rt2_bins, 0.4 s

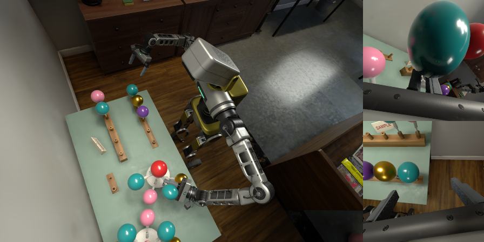R 350 -406 259, 51 20 -84, 38 -93 1, 110. L 398 335 248, 76 -65 -1, -50 -60 63, 10. Base. Camera 508 417 1207, -29 -36 -89, -92 35 16

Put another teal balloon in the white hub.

0 128 128 128 128 128 128 0 127 128 128 128 128 128 172 128 128 128
